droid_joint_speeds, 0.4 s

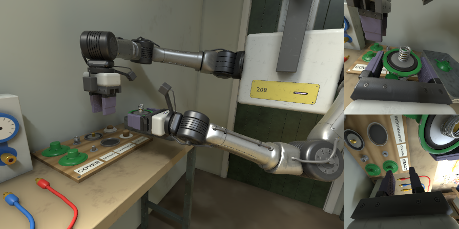R joints 105 63 -105 92 96 -87 25, 535 -431 168, 1 0 -100, -4 100 0, 36. L joints 43 -18 -56 71 84 -30 128, 457 -355 140, 5 -100 0, -100 -5 0, 78. Torso joints 253. Base. Camera 842 -6 294, -82 -51 -27, -53 84 4

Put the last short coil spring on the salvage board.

[0.16, 0.12, 0.13, 0.58, 0.08, -0.20, 0.48, 0.62, 0.00, 0.00, 0.00, 0.00, 0.00, 0.00, 0.00, 0.27, 0.000, 0.000, 0.000, 0.000]
